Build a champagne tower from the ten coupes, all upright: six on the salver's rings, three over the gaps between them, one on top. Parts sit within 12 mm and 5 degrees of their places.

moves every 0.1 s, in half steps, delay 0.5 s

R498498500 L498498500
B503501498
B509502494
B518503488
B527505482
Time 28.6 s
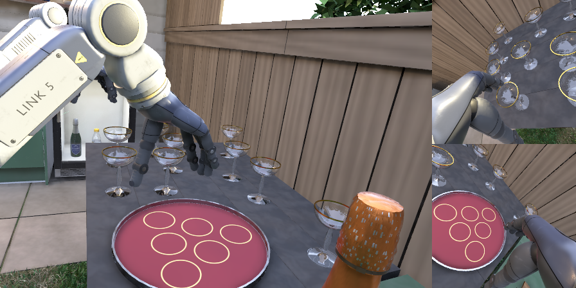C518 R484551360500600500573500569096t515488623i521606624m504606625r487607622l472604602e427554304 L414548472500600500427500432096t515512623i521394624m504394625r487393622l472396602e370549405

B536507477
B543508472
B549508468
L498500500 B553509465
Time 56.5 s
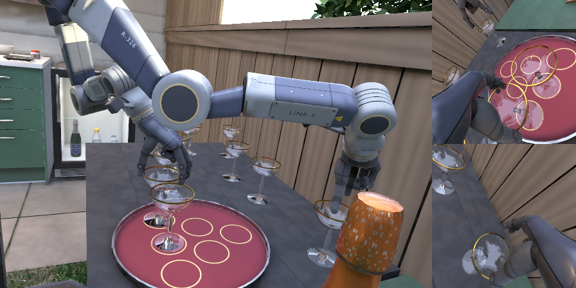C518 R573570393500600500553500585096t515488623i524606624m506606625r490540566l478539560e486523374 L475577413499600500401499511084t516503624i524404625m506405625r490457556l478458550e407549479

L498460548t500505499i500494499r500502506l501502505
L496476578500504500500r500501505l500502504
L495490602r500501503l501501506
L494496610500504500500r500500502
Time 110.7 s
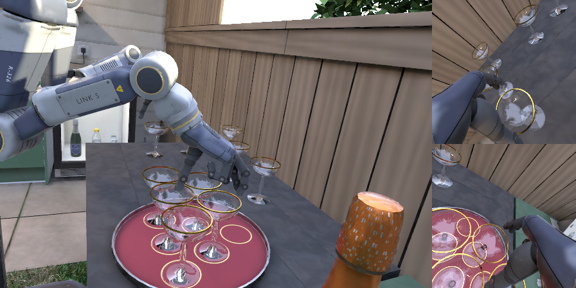C518 R505566388501600504598498520096t515488623i524606624m506607625r490540564l478539557e413551380 L452570528500600500401500486096t515512623i524395624m507394626r490460566l478461560e385552473

R551498591500466498500
R551498593498466500500
R551498593500464500500
R553498591500464498500
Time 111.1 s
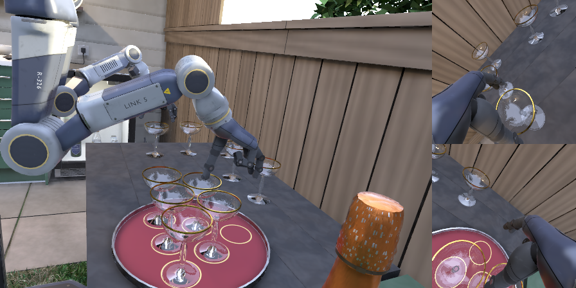C518 R517566408500600503589498545096t515488623i524606624m506607625r490540566l479539559e431552377 L452570528500600500401500486096t515512623i524395624m507394626r490460566l478461560e385552473

R553498591500464498500
R551500591500466498500
R550504589502468498500
R539512568502472500500
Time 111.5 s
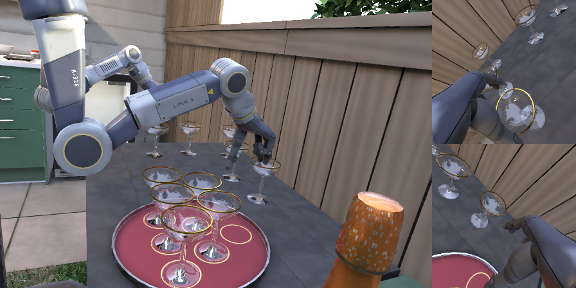C518 R530566431499600501571500570096t515488623i524606624m506607625r490540566l478539559e452548379 L452570528500600500401500486096t515512623i524395624m507394626r490460566l478461560e385552473

R524520543502478500500
R511516521502488498500
hold
hold
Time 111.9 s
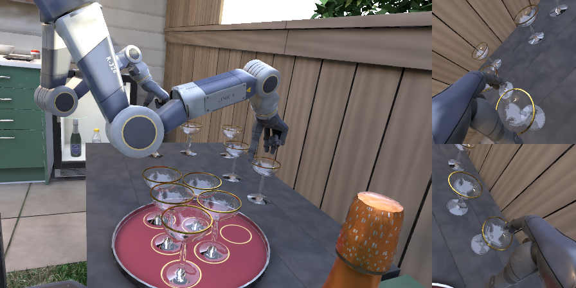C518 R541567451499600500551501586096t515488623i524606624m506607625r490540566l478539559e470538386 L452570528500600500401500486096t515512623i524395624m507394626r490460566l478461560e385552473

hold
hold
hold
hold
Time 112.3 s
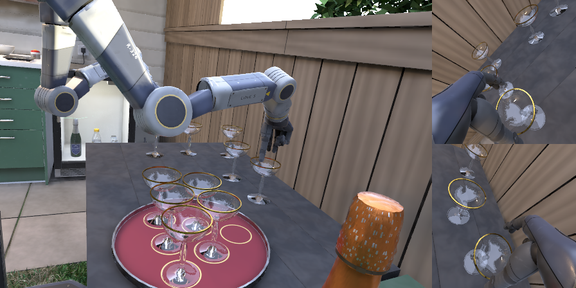C518 R545570458499600500541501591096t515488623i524606624m506607625r490540566l478539559e475533390 L452570528500600500401500486096t515512623i524395624m507394626r490460566l478461560e385552473

hold
hold
hold
hold
hold
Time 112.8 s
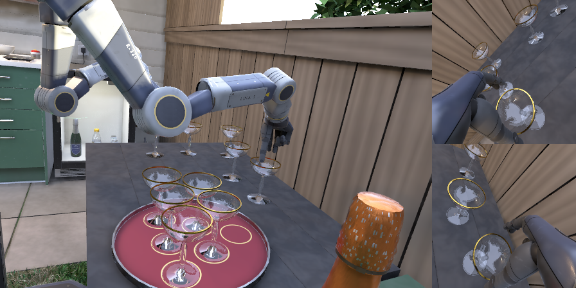C518 R545570457499600500542500591096t515488623i524606624m506607625r490540566l478539559e475534390 L452570528500600500401500486096t515512623i524395624m507394626r490460566l478461560e385552473

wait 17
R498510498
R498522498
R498530498
R498528498500500498500
R498522498
R498516498
R498508498
hold
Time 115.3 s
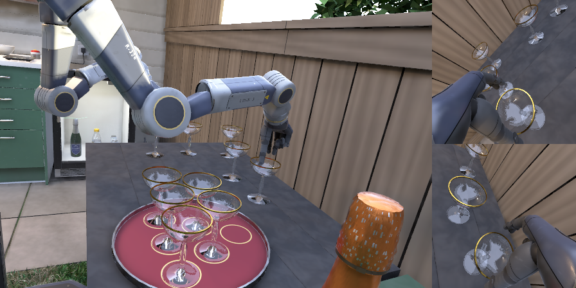C518 R545574457499600500542500591096t515488623i524606624m506607625r490540566l478539559e474534390 L452570528500600500401500486096t515512623i524395624m507394626r490460566l478461560e385552473

hold
hold
hold
hold
